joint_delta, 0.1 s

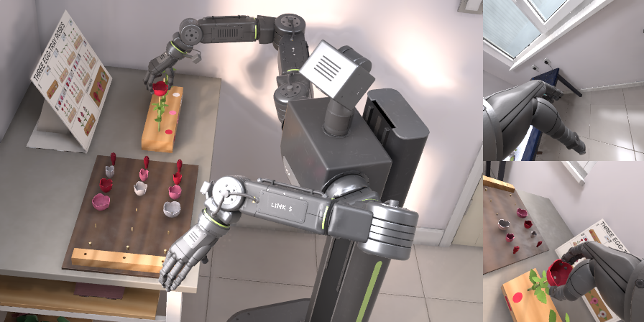R joints 71 113 -75 103 109 -51 -20, 362 -554 213, 0 1 -100, 99 11 0, 40, tips 13 12 104, 20 64 105, 5 65 105, -8 35 49, -18 35 44. L joints -18 131 32 118 93 -65 74, 484 272 353, 0 0 -100, -94 -34 0, 81, tips 13 10 103, 18 -89 104, 3 -90 105, -11 -90 102, -24 -88 86. Torso joints 688. Base. Camera 726 1116 1402, -28 -71 -65, -95 29 10

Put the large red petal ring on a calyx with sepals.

R498501485503500517496486t501508499i499496499m500497499r500500500l500500500 B500500500
